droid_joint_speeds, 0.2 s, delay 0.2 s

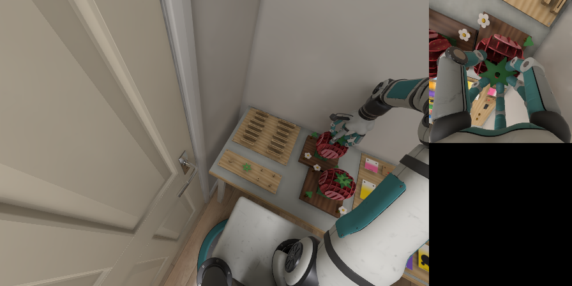R joints 6 33 96 0 52 25, 621 -57 171, -1 1 -100, 85 -52 -1, 46, tips 0 -52 147, 26 -8 146, 12 15 146, -13 17 146, -28 -9 146. Torso joints 710. Base. Camera 1 219 831, 44 24 -87, 48 -88 0

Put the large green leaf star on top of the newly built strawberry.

[-0.01, 0.02, 0.00, 0.00, -0.01, 0.01, 0.81, 0.000, 0.000, 0.000, 0.000, 0.000, 0.000, 0.000, 0.000, 0.000, 0.000, 0.000, 0.000, 0.000, 0.000, 0.000, 0.000, 0.000, 0.000, 0.00]
